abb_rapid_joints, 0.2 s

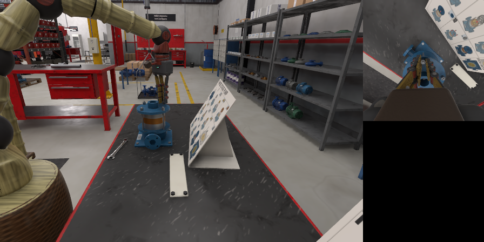R joints -30 15 19 74 0 71 -11, 579 318 187, 1 1 -100, 66 -75 0, 12. Torso joints 48. Camera 552 -614 435, 11 93 -36, 99 -12 1
MoveAbsJ [-30.0,15.3,18.9,73.8,0.1,70.9,-11.4], vmax, fine, tool0;
g_MoveTo 11.7;
Set_torso [48.0];

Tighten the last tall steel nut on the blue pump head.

MoveAbsJ [-30.0,15.6,18.8,73.6,0.0,71.3,18.0], vmax, fine, tool0;
g_MoveTo 8.3;
